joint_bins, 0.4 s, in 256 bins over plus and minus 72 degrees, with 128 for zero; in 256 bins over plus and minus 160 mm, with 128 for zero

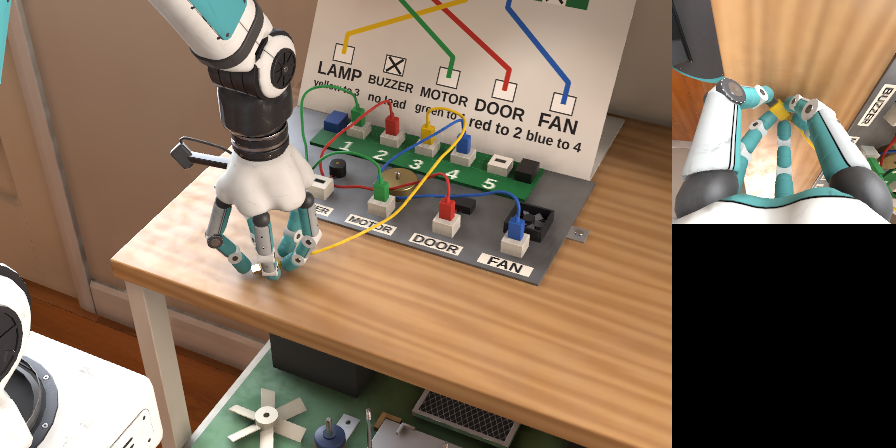R joints 4 19 127 0 34 44, 470 -27 839, 0 0 -100, 68 -74 0, 31, tips 0 -33 147, 13 -5 150, 11 15 147, -11 15 147, -17 -5 150. Torso joints 613. Base. Camera -264 -532 1583, 68 39 -62, 47 -88 -4

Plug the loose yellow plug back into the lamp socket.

127 123 125 128 136 128 73 128 125 128 133 127 127 132 133 128 124 133 128 124 126 127 128 128 128 128
